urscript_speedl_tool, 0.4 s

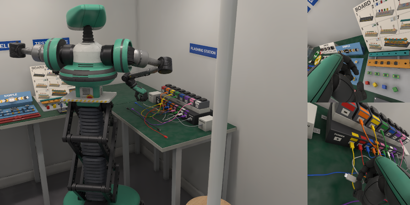R -87 694 2045, 0 100 1, 100 0 -4, 0, tips 18 39 107, 19 53 108, 6 43 71, -10 40 63, -21 40 57. L -691 516 2126, -1 100 -1, 93 0 -36, 8, tips 18 -31 107, 18 -64 108, 6 -44 75, -10 -40 66, -21 -39 59. Base. Camera 763, 0 32 95, 100 0 0

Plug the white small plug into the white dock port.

speedl(in_tool([-0.174, 0.081, -0.039, 0.00, 0.00, 0.67]), a=5) # right
rq_move(255) # right
set_thumb([0.000, 0.009, -0.005]) # right
set_index([0.000, -0.005, -0.005]) # right
set_middle([0.000, 0.000, -0.003]) # right
set_ring([0.000, -0.002, -0.002]) # right
set_little([-0.001, 0.000, -0.002]) # right
speedl(in_tool([0.000, 0.000, 0.000, 0.00, 0.00, 0.00]), a=5) # left
rq_move(232) # left
set_thumb([0.000, 0.000, 0.000]) # left
set_index([0.000, 0.000, 0.000]) # left
set_middle([0.000, 0.000, 0.000]) # left
set_ring([0.000, 0.000, 0.000]) # left
set_little([0.000, 0.000, 0.000]) # left
set_base([0.000, 0.000, 0.000])
